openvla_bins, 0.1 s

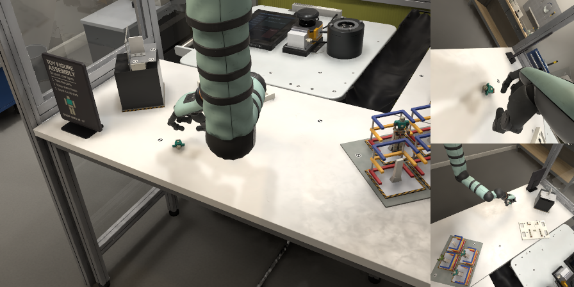R -69 -40 1407, 11 58 80, -96 -15 24, 19, tips 15 23 109, 23 70 110, 5 44 74, -11 40 66, -27 38 59. Base. Camera 847, -8 -80 -59

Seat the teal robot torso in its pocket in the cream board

122 129 128 128 119 122 52 128 128 128 128 128 128 128 128 128 128 128 128 128 128 128 128 128 128
